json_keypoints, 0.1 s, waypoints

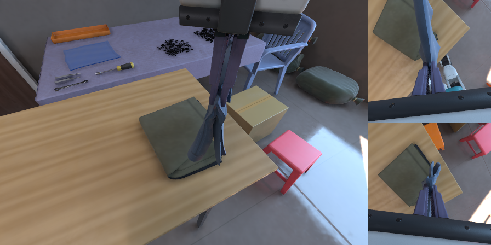R 563 -91 310, 0 0 -100, -23 -97 0, 8. L 373 -47 310, 0 0 -100, -22 -98 0, 6. Base. Head 3 49. Camera 148 4 497, 65 3 -76, 5 -100 0
{"right": {"points": [563.1, -90.3, 430.0, 566.0, -76.9, 310.0, 559.6, -104.3, 310.1]}, "left": {"points": [373.2, -46.5, 430.3, 370.3, -59.7, 310.3, 376.2, -33.8, 310.2]}, "base": [0.0, 0.0, 0.000], "head": [0.052, 0.860]}

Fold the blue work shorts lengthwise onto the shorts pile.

{"right": {"points": [562.4, -90.2, 430.7, 565.5, -78.3, 310.6, 559.8, -103.6, 310.8]}, "left": {"points": [371.8, -45.8, 431.1, 369.2, -58.3, 311.2, 374.9, -34.0, 311.1]}, "base": [0.2, 0.1, 0.001], "head": [0.054, 0.859]}
